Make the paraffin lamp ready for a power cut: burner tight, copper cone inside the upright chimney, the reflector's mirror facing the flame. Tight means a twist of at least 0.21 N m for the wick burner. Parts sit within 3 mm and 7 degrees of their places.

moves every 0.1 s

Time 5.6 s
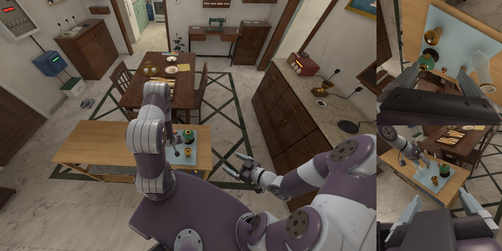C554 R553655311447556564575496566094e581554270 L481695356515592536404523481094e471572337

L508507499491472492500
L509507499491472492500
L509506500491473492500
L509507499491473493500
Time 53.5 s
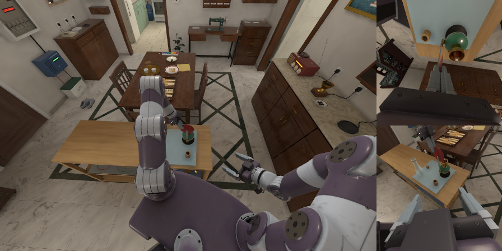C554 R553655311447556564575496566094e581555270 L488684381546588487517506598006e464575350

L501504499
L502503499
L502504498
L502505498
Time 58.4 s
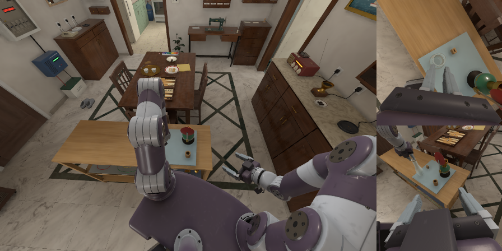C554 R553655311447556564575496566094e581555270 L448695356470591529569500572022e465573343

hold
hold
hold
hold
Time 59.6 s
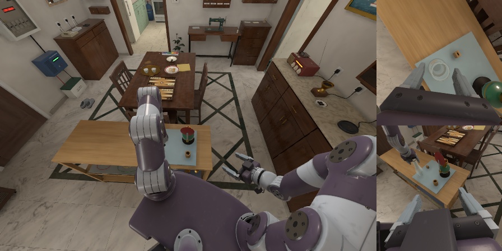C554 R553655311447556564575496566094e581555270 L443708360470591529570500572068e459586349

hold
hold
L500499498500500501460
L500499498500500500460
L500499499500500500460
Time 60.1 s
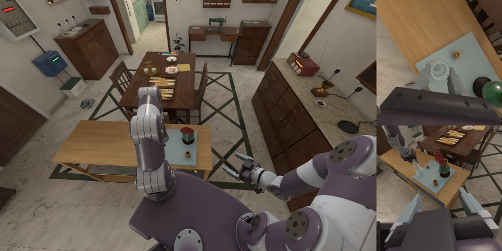C554 R553655311447556564575496566094e581555270 L443708360469591529570501572037e460586349

L500500499500499500490
L500498500500500500490
L500486500500500500490
L500472501501501498500
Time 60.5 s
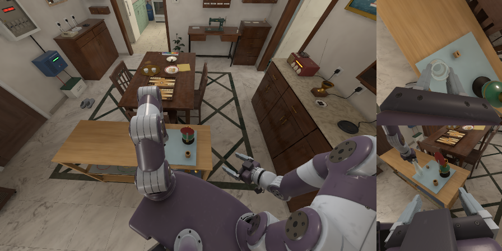C554 R553655311447556564575496566094e581555269 L443706360469591528570501572037e460584348

L503465504502503493500
L506465507503506488500
L507461511503508488500
L507456514503509491500
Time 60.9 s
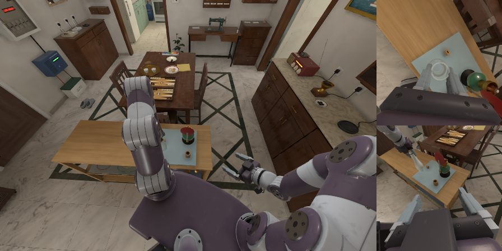C554 R553655311447556564575496566094e581555270 L445691363484593533574489566037e455568339

L507452517502509496500
L508449519501509500500
L512449522500509501500
L518452525500510501500
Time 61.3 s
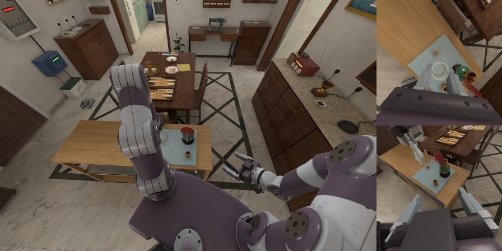C554 R553655311447556564575496566094e581555270 L449671371492593536582486556037e459552327

L526459528500511501500
L535468530500511500500
L543479530500510501500
L549489530501510502500
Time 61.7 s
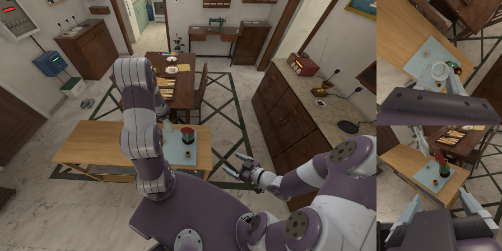C554 R553655311447556564575495566094e581555270 L462657384496593536589488543037e467546323

L552495528501509504500
L552498523501508506500
L552498516502508507500
L552499509502508507500
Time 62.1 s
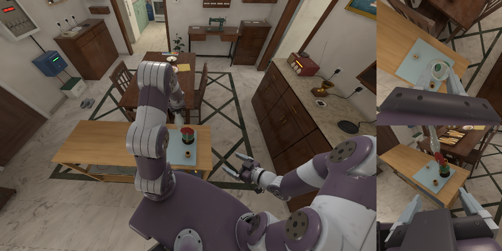C554 R553655311447556564575496566094e581555269 L483656394492592537595496531037e479551327

L546501501502507505500
L537504496502506503500
L523508495
L509511497
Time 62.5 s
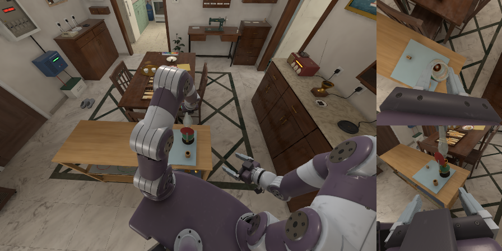C554 R552655311447556564575496566094e580555270 L498658394489591540597501524037e487554327

L501507499500501500500
L499502499
hold
hold
hold
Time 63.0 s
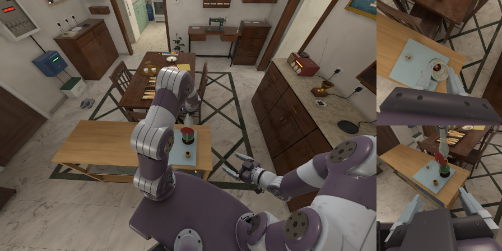C554 R552655311447556564575496566094e581555270 L499661394490591540597501523037e488556328

hold
L499499499
L498499499
hold
L499499498
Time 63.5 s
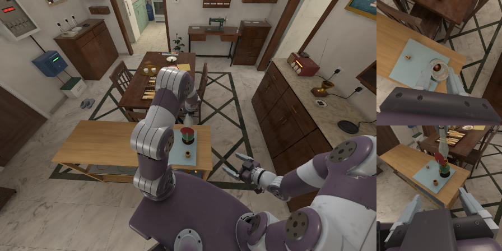C554 R553655311447556564575496566094e581555270 L498661394490591540597501523037e488556328

hold
hold
L499507500
L498515501
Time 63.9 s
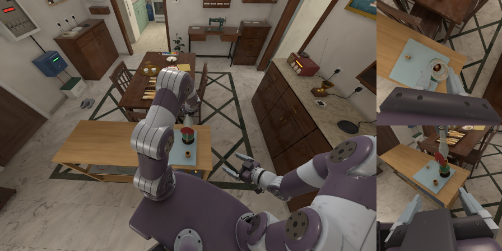C554 R552655311447556564575496566094e581555270 L498663394490591540597501523037e488557329

L498518501
L499516500
L500514499
L500511498
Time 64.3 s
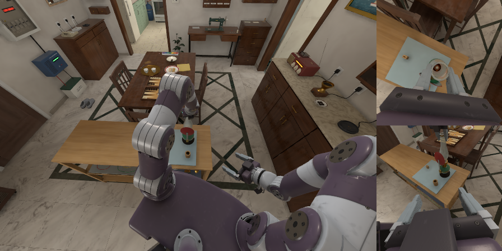C554 R552655311447556564575496566094e581555269 L498670395490591540597501523037e489562331

L500509498
L499507499
L499504499
hold
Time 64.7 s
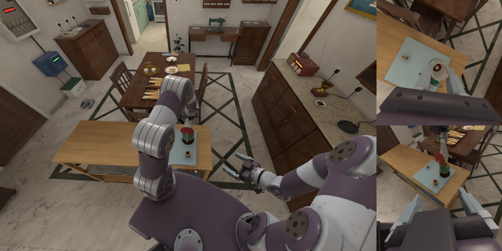C554 R553655311447556564575496566094e581555271 L498672395490591541597501523037e489564333

L499504499
hold
L499504499499500500540
L499504499499500500540
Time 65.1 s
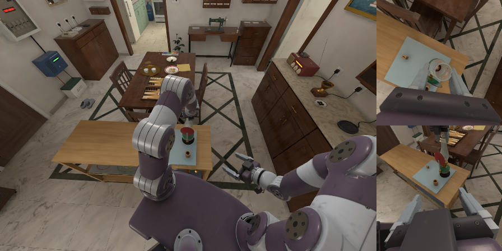C554 R553655311447556564575496566094e581555270 L498672395490591541597501523064e489564333

L499504499499500500531
hold
L498501498
L498492495
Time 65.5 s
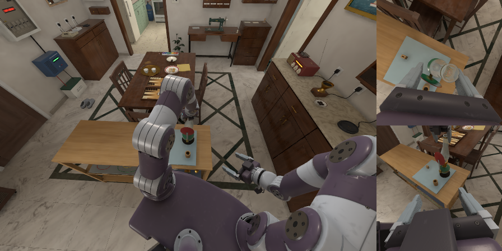C554 R553655311447556564575496566094e581555270 L498672395490591540597500523080e489564332

L499482494
L501474493
L501472491
L500471489
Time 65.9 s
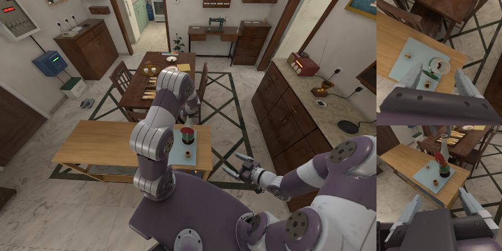C554 R552655311447556564575496566094e581555270 L499662392490591540597501523080e488557328

L499471486
L496475476
L493480466
L491484462
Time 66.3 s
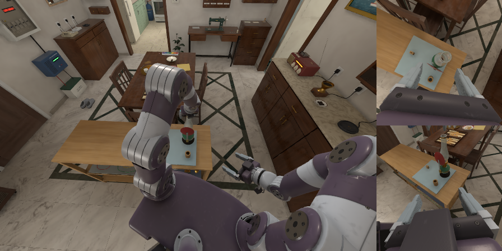C554 R552655311447556564575496566094e581555270 L497652381490591541597501523080e486548317

L490486463
L492490469
L495493477
L497497487
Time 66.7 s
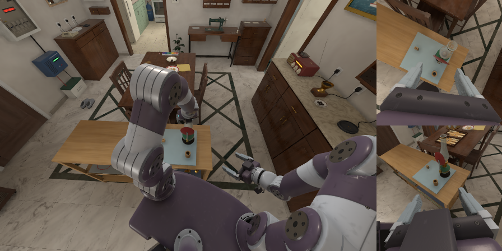C554 R553655311447556564575496566094e581555270 L494648370490591541597501523080e482542307

L498499495
hold
hold
hold
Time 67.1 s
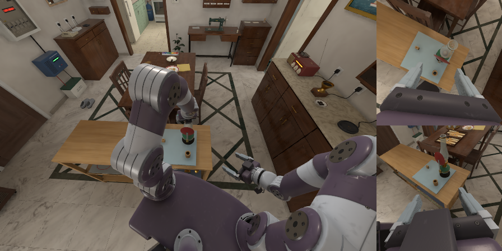C554 R553655311447556564575496566094e581555270 L494648370489591540597501523080e482542306

hold
hold
hold
hold
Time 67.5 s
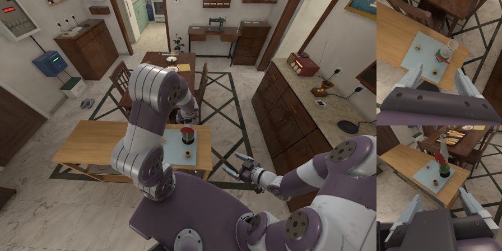C554 R553655311447556564575496566094e581555270 L494648370489591540597501523080e482542306

hold
hold
hold
hold
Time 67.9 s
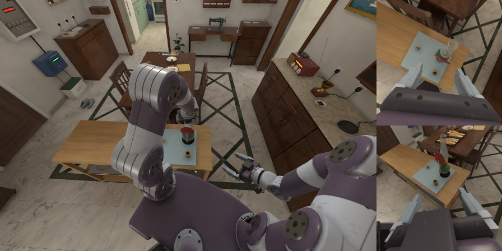C554 R553655311447556564575496566094e581555270 L494648370489591540597501523080e482542306

done
